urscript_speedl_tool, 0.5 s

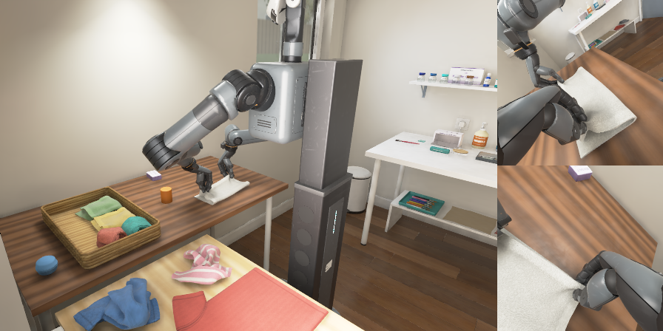R -84 608 1429, 36 89 -28, -71 45 53, 1, tips 16 39 123, 24 55 124, 6 57 124, -13 52 121. L -185 602 1255, 5 100 -4, -63 0 -78, 0, tips 16 -42 122, 24 -57 124, 6 -57 123, -13 -53 120. Base. Camera 1378, 1 36 93, 100 -2 0

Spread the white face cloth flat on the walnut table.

speedl(in_tool([0.000, 0.011, 0.004, 0.04, 0.01, 0.01]), a=5) # right
rq_move(255) # right
set_thumb([0.000, 0.000, 0.000]) # right
set_index([0.000, 0.000, 0.000]) # right
set_middle([0.000, 0.000, 0.000]) # right
set_ring([0.000, 0.000, 0.000]) # right
speedl(in_tool([-0.002, 0.002, 0.010, 0.00, 0.07, -0.04]), a=5) # left
rq_move(255) # left
set_thumb([0.000, 0.000, 0.000]) # left
set_index([0.000, 0.000, 0.000]) # left
set_middle([0.000, 0.000, 0.000]) # left
set_ring([0.000, 0.000, 0.000]) # left
set_base([0.000, 0.000, 0.000])
